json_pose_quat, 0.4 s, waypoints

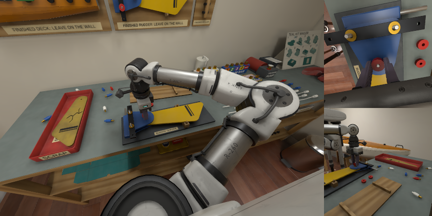R 608 -45 77, 0 0 -100, 100 6 0, 27. Base. Camera 248 -23 474, 68 -20 -71, -29 -96 0
{"arm": {"position": [0.608, -0.045, 0.077], "rotation": [0.002, -0.687, -0.727, 0.000], "gripper": 0.027}, "base": [0.000, 0.000, 0.000]}

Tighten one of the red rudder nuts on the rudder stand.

{"arm": {"position": [0.609, -0.046, 0.077], "rotation": [0.001, -0.852, -0.523, 0.000], "gripper": 0.038}}
